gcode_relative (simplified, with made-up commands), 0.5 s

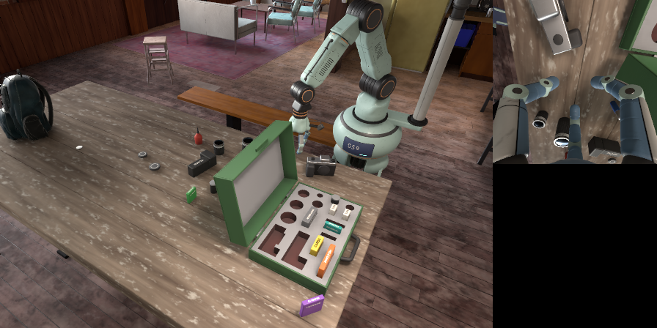R 359 -205 143, -1 2 -100, 93 -37 -1, 55, tips 0 -36 147, 31 18 147, -31 18 147. Base. Camera 1474 195 921, -69 -40 -60, -51 86 1

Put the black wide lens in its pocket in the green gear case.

G91 G1 X-56.0 Y-110.8 Z-17.3 A-0.2 B-0.3 C-9.8 S55.2
